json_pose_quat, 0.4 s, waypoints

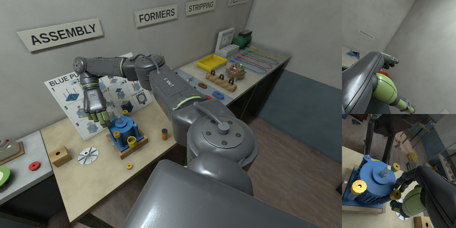R 480 -338 963, -5 7 -100, -73 68 9, 26, tips 15 27 124, 24 68 126, 6 67 125, -10 40 66, -22 40 59. L 434 335 1411, 95 -26 -16, -30 -91 -29, 96, tips 15 12 123, 21 -106 124, 4 -106 125, -13 -107 122, -28 -104 102. Base. Head -65 45. Camera 58 -74 1428, 30 -64 -71, -91 -43 0
{"right": {"position": [0.480, -0.338, 0.963], "rotation": [0.009, 0.399, -0.916, -0.043], "gripper": 0.026, "thumb": [0.015, 0.027, 0.124], "index": [0.024, 0.068, 0.126], "middle": [0.006, 0.067, 0.125], "ring": [-0.010, 0.040, 0.066], "little": [-0.022, 0.040, 0.059]}, "left": {"position": [0.434, 0.335, 1.411], "rotation": [0.010, -0.731, 0.214, -0.648], "gripper": 0.096, "thumb": [0.015, 0.012, 0.123], "index": [0.021, -0.106, 0.124], "middle": [0.004, -0.106, 0.125], "ring": [-0.013, -0.107, 0.122], "little": [-0.028, -0.104, 0.102]}, "base": [0.000, 0.000, 0.000], "head": [-1.131, 0.792]}

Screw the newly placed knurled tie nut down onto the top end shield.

{"right": {"position": [0.480, -0.338, 0.964], "rotation": [0.029, 0.703, -0.710, -0.031], "thumb": [0.015, 0.026, 0.124], "index": [0.024, 0.067, 0.126], "little": [-0.021, 0.039, 0.058]}, "left": {"position": [0.434, 0.336, 1.411], "rotation": [0.009, -0.730, 0.214, -0.649]}}
